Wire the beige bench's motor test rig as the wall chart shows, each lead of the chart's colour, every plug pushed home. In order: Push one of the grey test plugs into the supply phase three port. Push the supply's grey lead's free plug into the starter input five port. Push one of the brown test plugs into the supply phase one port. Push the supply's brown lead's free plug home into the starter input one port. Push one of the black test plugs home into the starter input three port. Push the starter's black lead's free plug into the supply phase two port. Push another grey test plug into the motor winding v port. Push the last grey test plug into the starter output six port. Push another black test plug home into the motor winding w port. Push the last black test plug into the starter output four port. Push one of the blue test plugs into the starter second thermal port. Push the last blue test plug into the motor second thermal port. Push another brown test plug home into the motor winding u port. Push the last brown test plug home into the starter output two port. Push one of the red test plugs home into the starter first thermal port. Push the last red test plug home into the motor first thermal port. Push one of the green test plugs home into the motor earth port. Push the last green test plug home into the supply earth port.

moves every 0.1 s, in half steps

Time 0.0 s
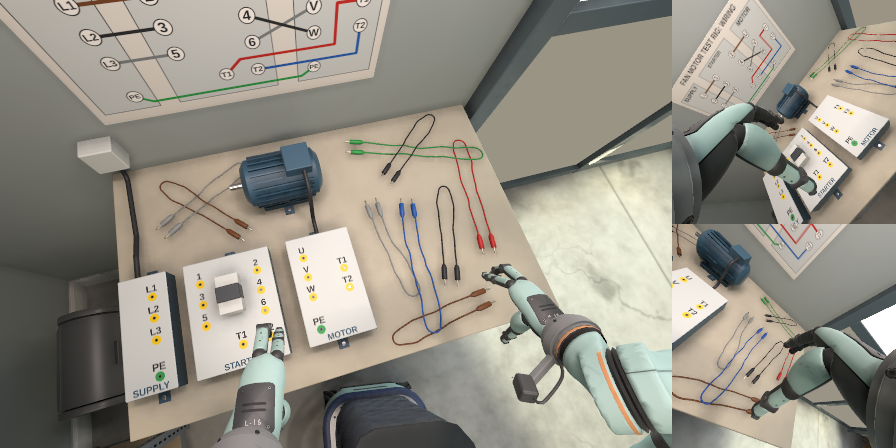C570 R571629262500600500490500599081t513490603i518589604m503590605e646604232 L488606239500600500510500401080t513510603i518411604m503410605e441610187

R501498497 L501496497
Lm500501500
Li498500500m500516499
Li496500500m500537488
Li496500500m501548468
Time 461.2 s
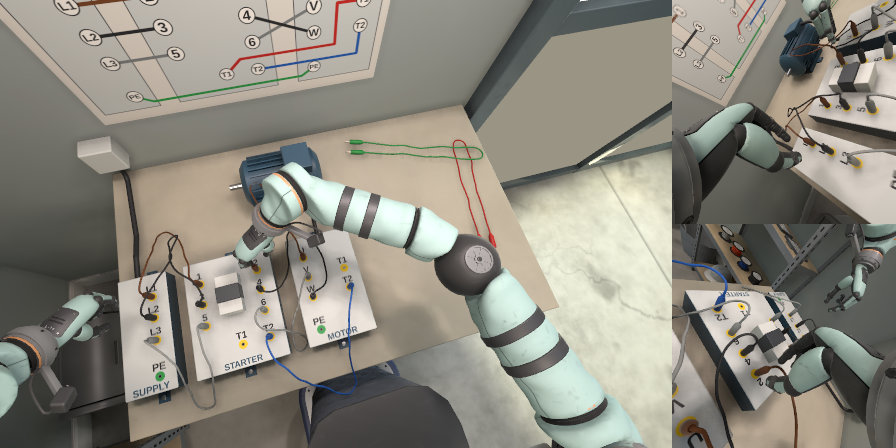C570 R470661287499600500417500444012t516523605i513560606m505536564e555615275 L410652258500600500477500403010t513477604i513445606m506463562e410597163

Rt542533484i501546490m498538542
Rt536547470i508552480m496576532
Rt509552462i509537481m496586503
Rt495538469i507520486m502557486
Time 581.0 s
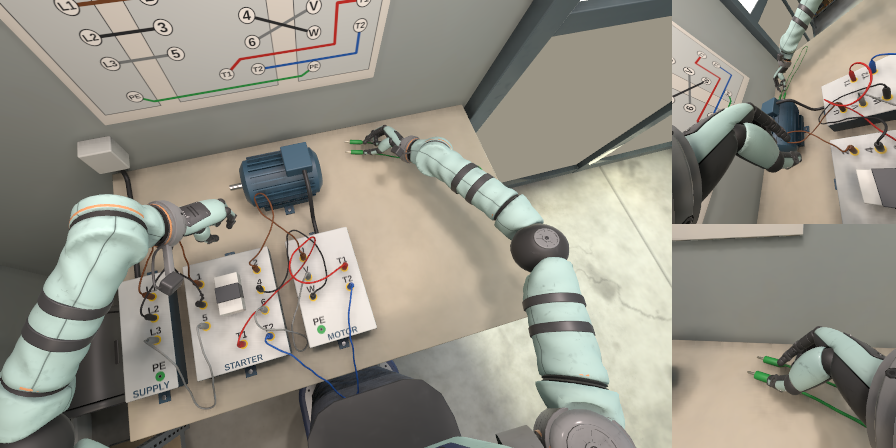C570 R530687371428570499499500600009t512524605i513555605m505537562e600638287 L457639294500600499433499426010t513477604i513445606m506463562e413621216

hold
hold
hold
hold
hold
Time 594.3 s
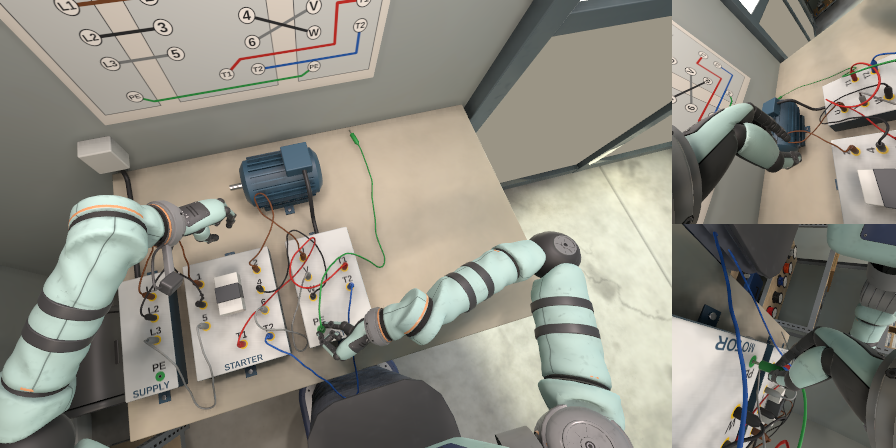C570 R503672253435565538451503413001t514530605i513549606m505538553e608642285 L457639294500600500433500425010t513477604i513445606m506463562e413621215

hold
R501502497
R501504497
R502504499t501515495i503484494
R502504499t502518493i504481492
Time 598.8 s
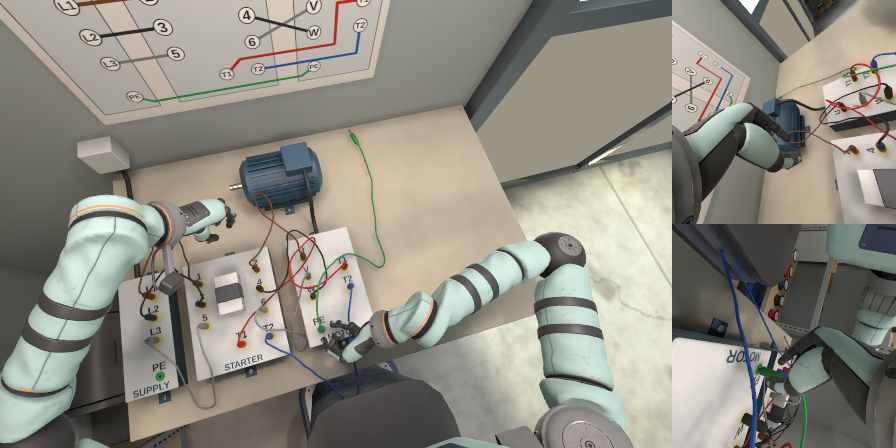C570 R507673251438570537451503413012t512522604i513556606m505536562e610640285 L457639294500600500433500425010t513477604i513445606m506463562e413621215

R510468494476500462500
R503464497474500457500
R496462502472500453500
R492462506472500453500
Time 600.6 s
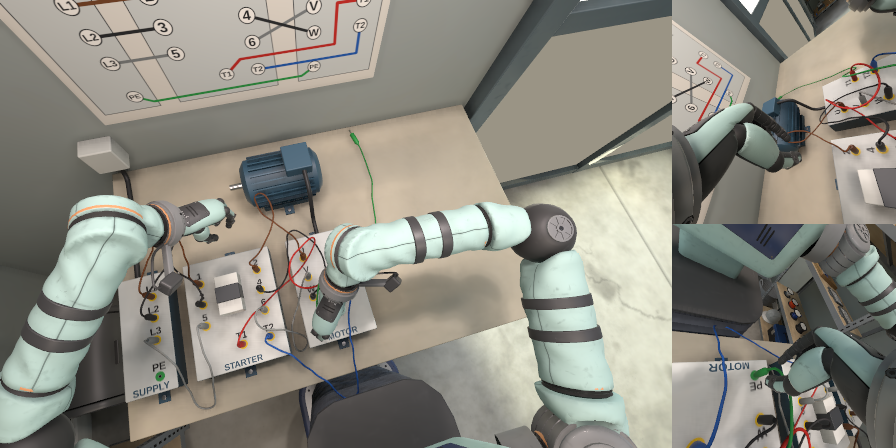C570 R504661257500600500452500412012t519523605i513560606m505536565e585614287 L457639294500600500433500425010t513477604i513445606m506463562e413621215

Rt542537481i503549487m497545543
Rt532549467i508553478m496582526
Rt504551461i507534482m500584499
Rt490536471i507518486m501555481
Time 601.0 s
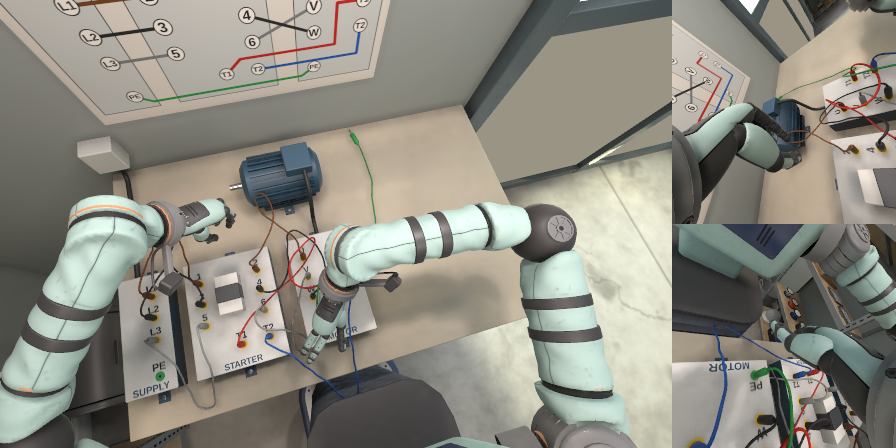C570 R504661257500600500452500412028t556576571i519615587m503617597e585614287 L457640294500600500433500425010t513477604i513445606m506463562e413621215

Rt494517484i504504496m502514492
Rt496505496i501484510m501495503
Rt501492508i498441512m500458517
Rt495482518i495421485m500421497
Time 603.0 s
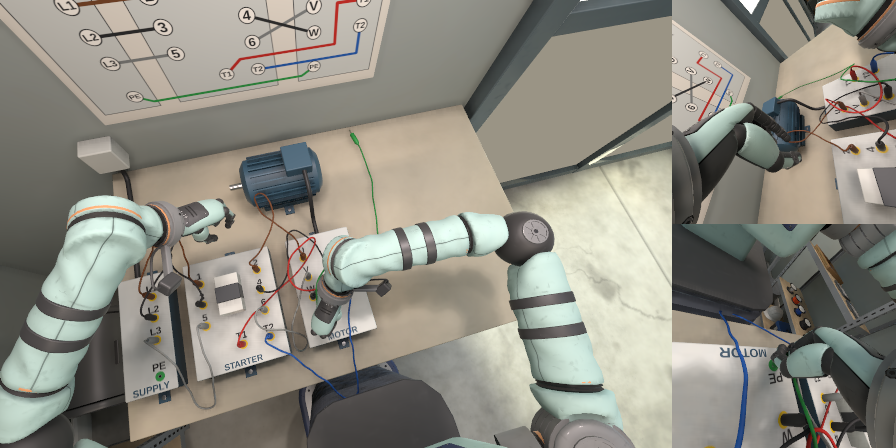C570 R504677257500600500452500412000t530555585i517535553m505534554e584625288 L456640294500600500433500425010t513477604i513445606m506463562e413621215

R508518499
R506524500
R507530501
R507534501
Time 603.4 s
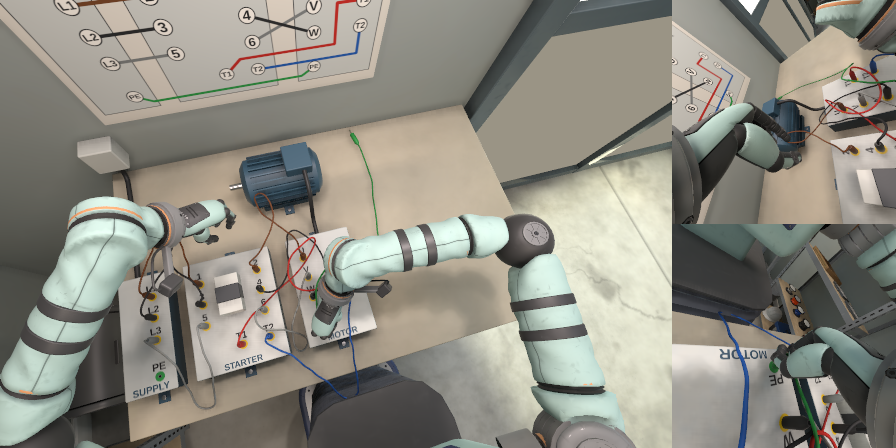C570 R504677256499600499452498413000t530555586i517534552m505534554e585626288 L457639294500600500433500425010t513477604i513445606m506463562e413621216

R508534503
hold
Ri501501502m500499499
hold
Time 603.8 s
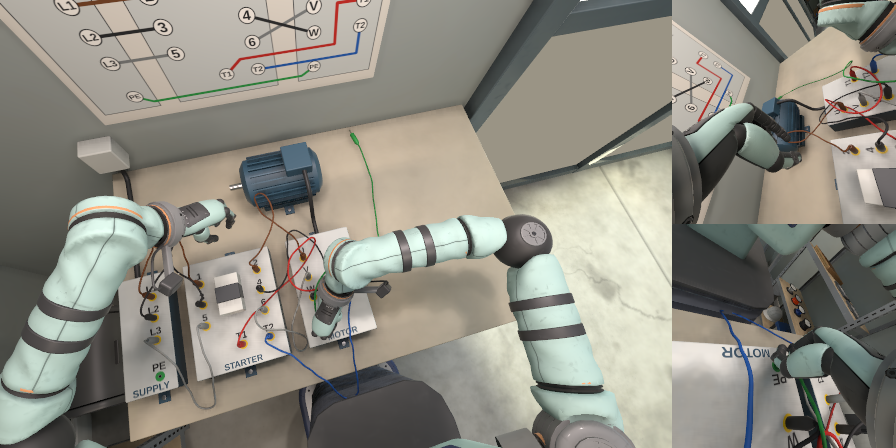C570 R504679256499600499452499412000t530555586i517535551m505534554e585627288 L457640294500600500433500425010t513477604i513445606m506463562e413622216

Ri501501503
hold
Rt499500500m499499498
Ri500501504
R506518504
R506504504m499498498
R506484504i500502504
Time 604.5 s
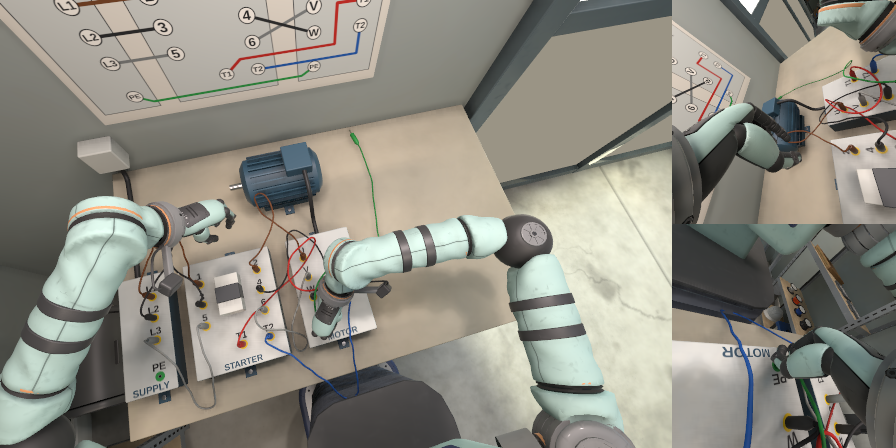C570 R504678257499600500452499412000t529555586i517535553m505535555e584626288 L457640294500600500433500425010t513477604i513445606m506463562e413622216

R505458502
R506436498m499498497e501456497
R504426494m500500499e500452496
R502432495i500500499m500501501e500460496
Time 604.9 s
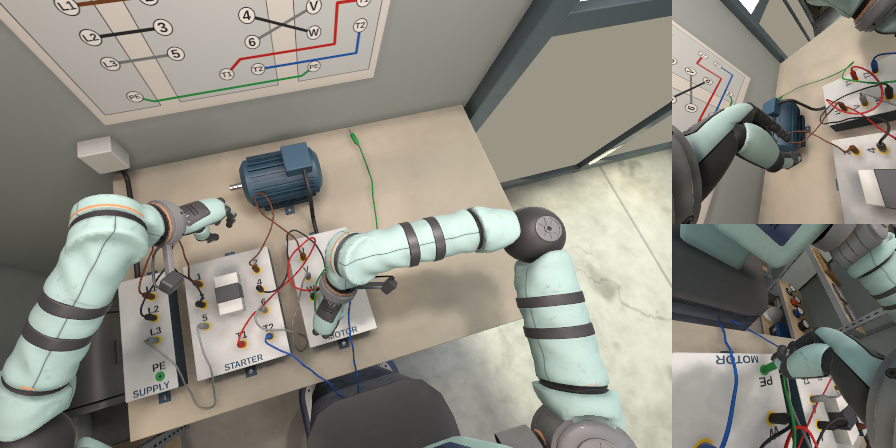C570 R505667257500600501452501412000t529555586i517537556m504532552e585618287 L457639294500600500433500425010t513477604i513445606m506463562e413621215

R501458497i500499499
R503486501
Ri500499499
hold
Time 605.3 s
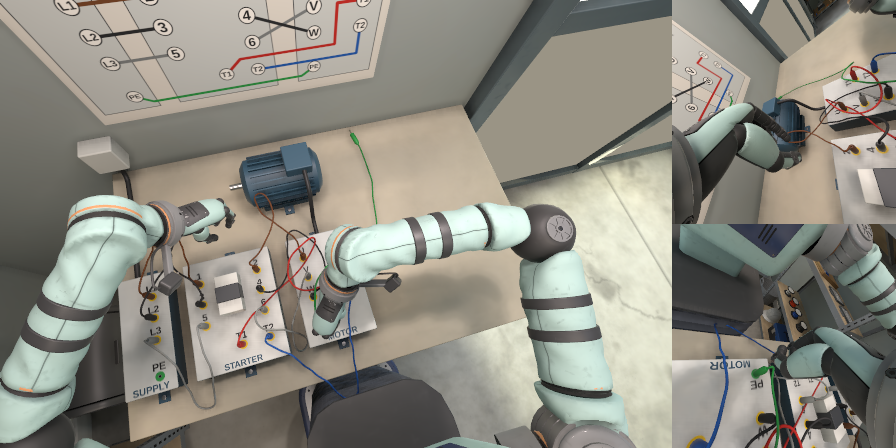C570 R504662257500600501452501412000t529555586i517536555m504534553e585615287 L457639294500600500433500425010t513477604i513445606m506463562e413621216

R503498497
hold
Ri500499499
hold
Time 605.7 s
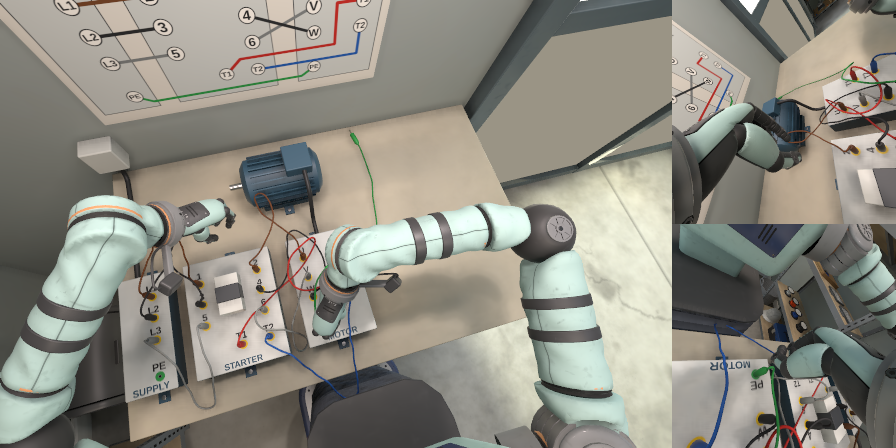C570 R504662257500600501452501412000t529554586i517535554m504534553e585615287 L457639294500600500433500425010t513477604i513445606m506463562e413621215

hold
Ri500500499
Rt500499501i500498503
Rt499488510i500496521m501500502
Rt495467519i500510544m501501504
Rt489449518i499542549m501502507
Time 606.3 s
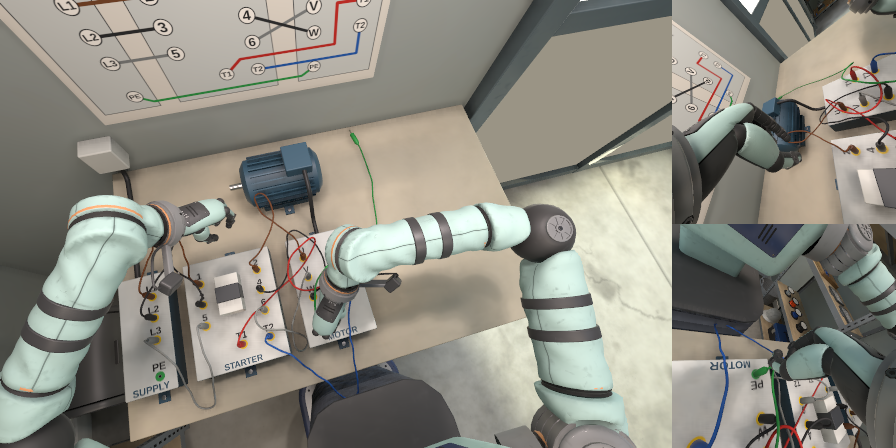C570 R504662257500600501452500412000t529543595i517530573m505534555e585615287 L457639294500600500433500425010t513477604i513445606m506463562e413621215

Rt486450509i496558532
Rt488462500i497545509m500501504
Rt492479496i496523496m500502503
Rm500501502
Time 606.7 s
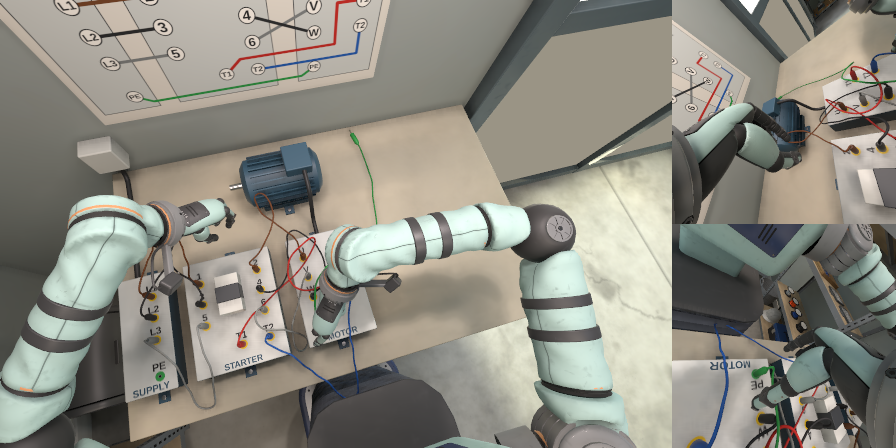C570 R504662257500600501452500412055t515493604i514585605m505536561e585615287 L457639294500600500433500425010t513477604i513445606m506463562e413621215

Rt498496499i499504499
hold
hold
hold
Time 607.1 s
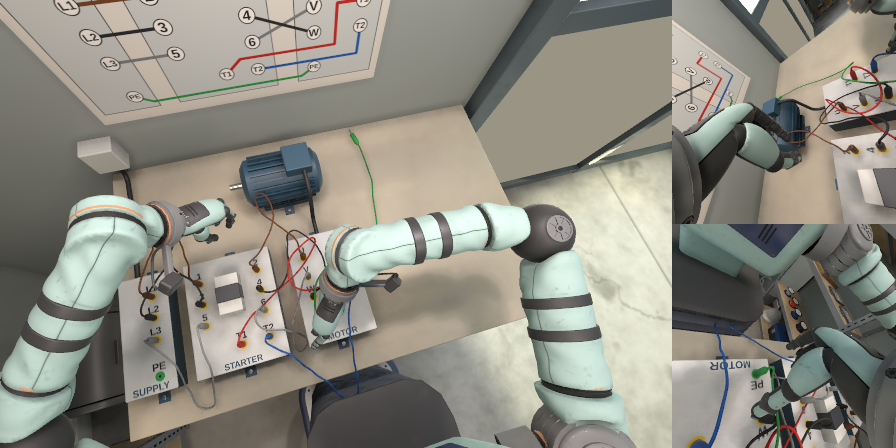C570 R504662257500600501452500412061t513489603i513589604m505536562e585615287 L457639294500600500433500425010t513477604i513445606m506463562e413621215

hold
R511482506t500510501i500495501
R519464516500502500500t500516501i500489501
R527456524500512500500t500515501i500488501
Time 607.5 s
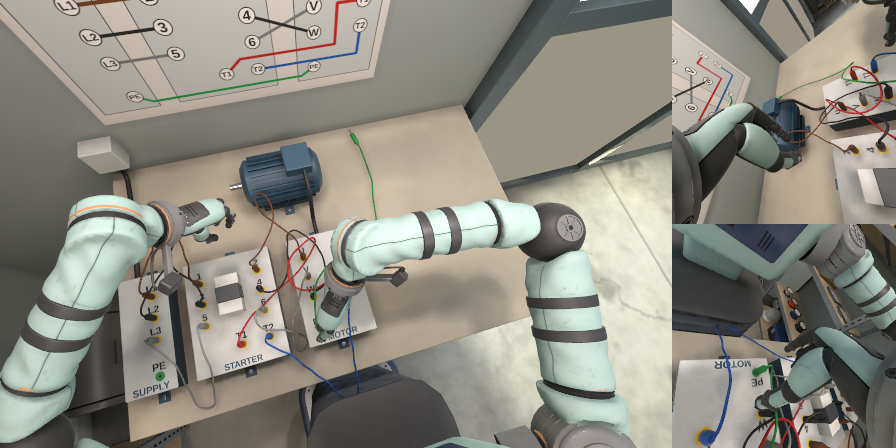C570 R507657260500600500450500413046t513500605i513581605m505536562e587613287 L457640294500600500433500425010t513477604i513445606m506463562e413621215

R528452527500524500500t500512500i500487500
R532448530500538500500t500512500i500487500
R537450532500548500500t500514500i500487500
R538452534500554500500t500513500i500487500e570456480
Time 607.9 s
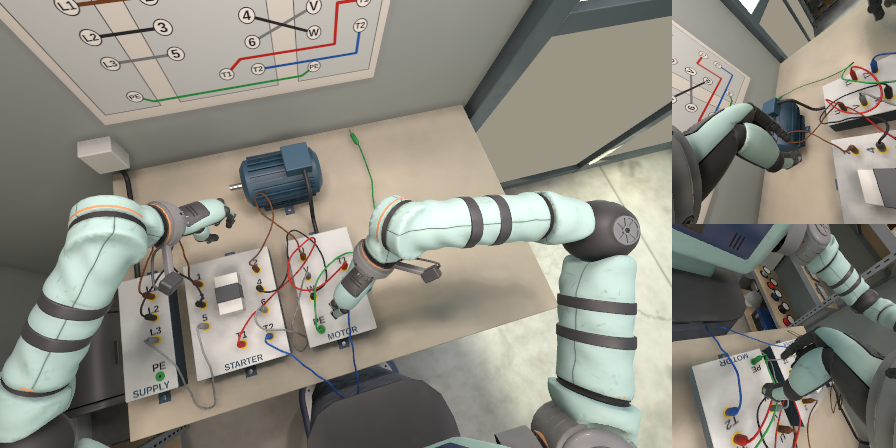C570 R514647267500600501426500433024t513515605i513566605m505536562e600606285 L457639294500600500433500425010t513477604i513445606m506463562e413621215

R539456536500558500500t500509500i500488500
R539460538500558500500t500499500i500497500
R539462538500558500500t501509498i501489498m500500499
R539462538500560500500t500501500i500498500m500500501
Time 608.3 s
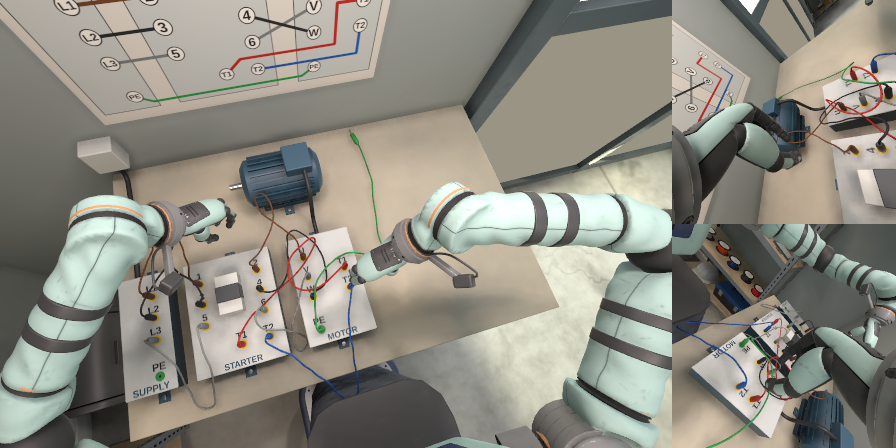C570 R522638276500600500404500472012t513522604i513555605m505536562e615597278 L457639294500600500433500425010t513477604i513445606m506463562e413621215

R539460538500560500500t500504500i500497500
R541460537500558500500t500508498i500493498m500501500
R541462537499556498500t502524491i503477491m500500498e534466462
R542462539501554497500t500502500i500498500m500500499
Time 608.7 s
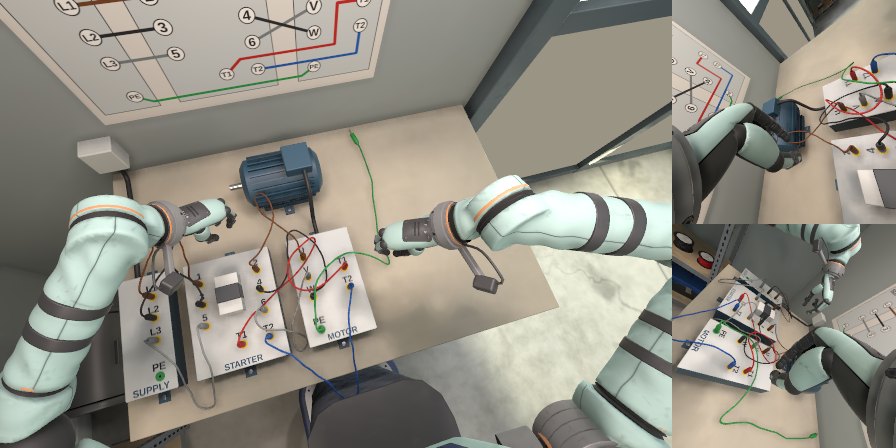C570 R531630285500600499401500516000t514534601i515543601m505537561e625589270 L457640294500600500433500425010t513477604i513445606m506463562e413621216

R541460542502550499500t500493502i499508503m500500501
R543458543500536500500m500500501
R542460539500518500500
R527476524502506499500
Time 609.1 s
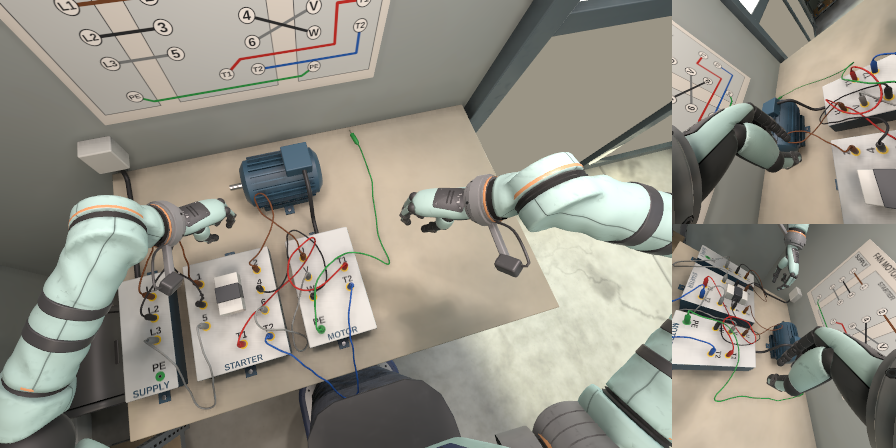C570 R540622294500600499408500538009t513524604i513554605m505537562e631587264 L457639294500600500433500425010t513477604i513445606m506463562e413621216

R509490507502502499500
hold
hold
hold
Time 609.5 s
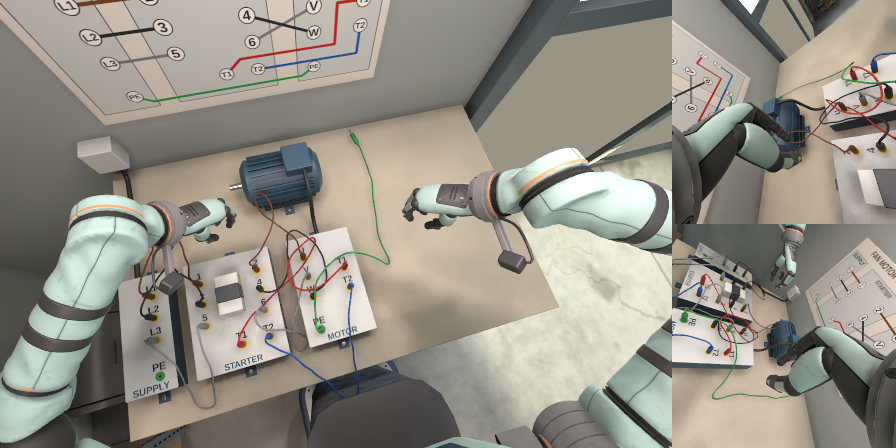C570 R540622294500600500408500539010t513523604i513555605m505537562e631587264 L457639294500600500433500425010t513477604i513445606m506463562e413621216

hold
R501498497
hold
B500501500
B500508500
B500522500
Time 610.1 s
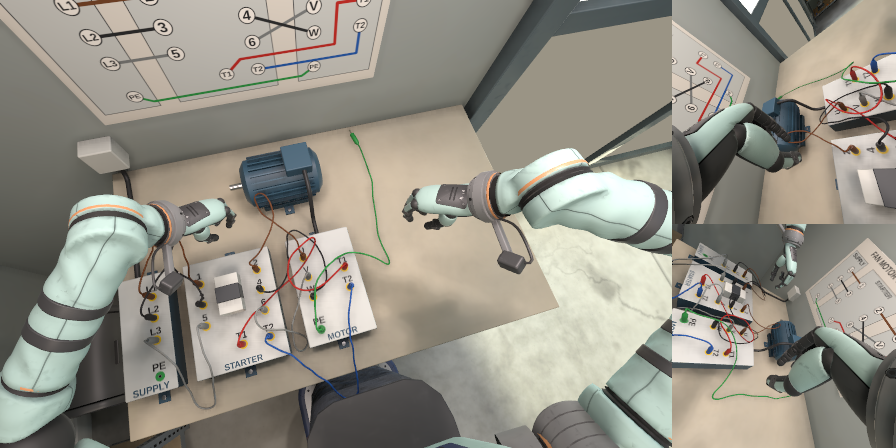C570 R540622294500600500408500539010t513523604i513555605m505537562e630587264 L457639294500600500433500425010t513477604i513445606m506463562e412621215

B500537500
B500548500
B501554501
B501555501
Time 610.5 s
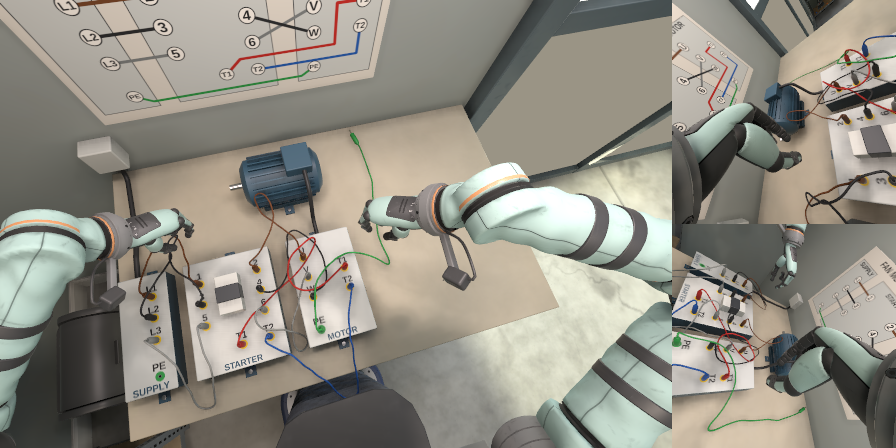C570 R519622288501600500408500538010t513523604i513555605m505537562e610586259 L436640288500600500434500425010t513477604i513445606m506463562e393622209

B500550500
B500540500
B500527501
B500512500
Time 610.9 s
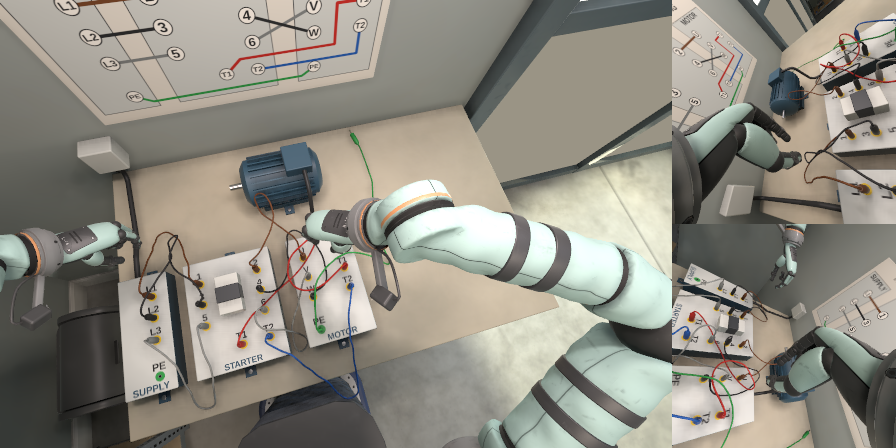C570 R501622283501600500408501538010t513523604i513555606m505537562e594587253 L418640283501600500434500425010t513477604i513445606m506463562e375621205

hold
hold
hold
hold
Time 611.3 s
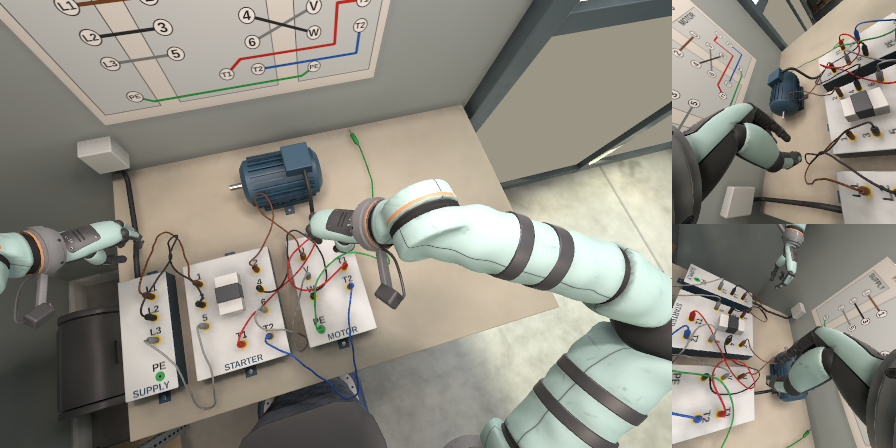C570 R503622284500600500408500539010t513523604i513555606m505537562e593587253 L420639284500600500433500425010t513477604i513445606m506463562e375621205

hold
hold
hold
hold
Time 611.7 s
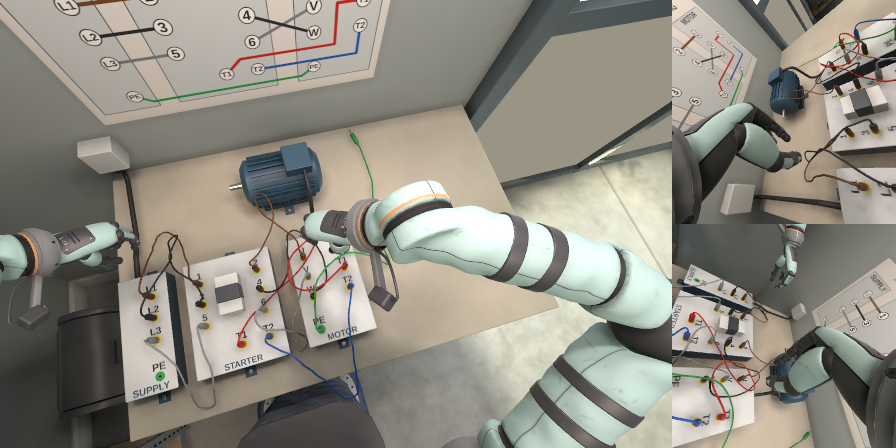C570 R501622283501600500408500539010t513523604i513555606m505537562e593587253 L418640283500600500433500425010t513477604i513445606m506463562e375621205

hold
R501498497 L501498497
R499510498e498534520 L499510498e500516506
R498528501e497574540 L498528501e498534512
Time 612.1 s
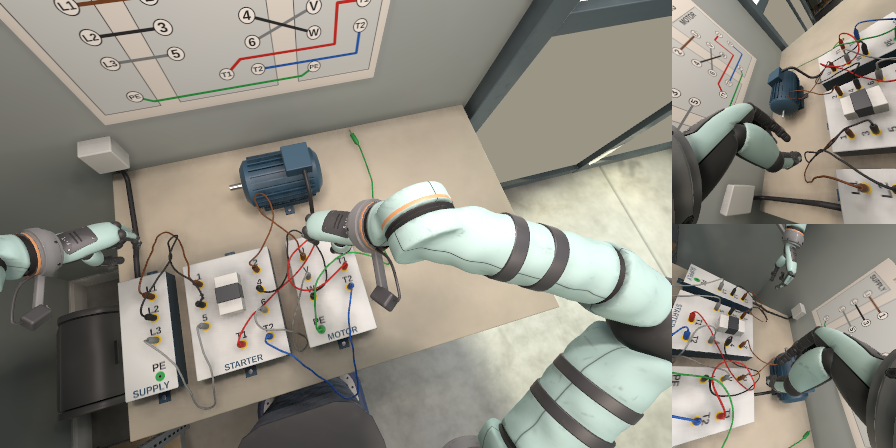C570 R502623283500600500408500539010t513523604i513555606m505537562e593589255 L418640283500600500433500425010t513477604i513445606m506463562e375623205

R500540504497500499500e497592545 L499540503497500499500e495546513
R501538502e495590541 L501538502e492546512
R503522497500500500500e496572532 L503522497e493536509
R503502490503500501500e498544520 L503498492503500501500
